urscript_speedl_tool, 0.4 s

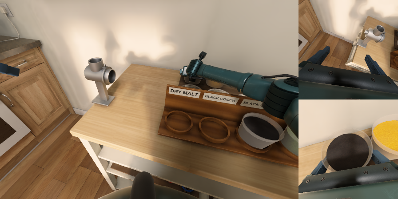R 251 384 645, 29 60 74, 93 -1 -36, 110. L -395 157 291, 7 71 70, 99 0 -10, 110. Base. Head -2 41. Camera 1248, 0 66 75, 100 0 0

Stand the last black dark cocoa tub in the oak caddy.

speedl(in_tool([0.000, 0.000, 0.000, 0.00, 0.00, 0.00]), a=5) # right
rq_move(46) # right
speedl(in_tool([0.000, 0.000, 0.000, 0.00, 0.00, 0.00]), a=5) # left
rq_move(0) # left
set_base([0.000, 0.000, 0.000])
set_head([0.00, 0.00])
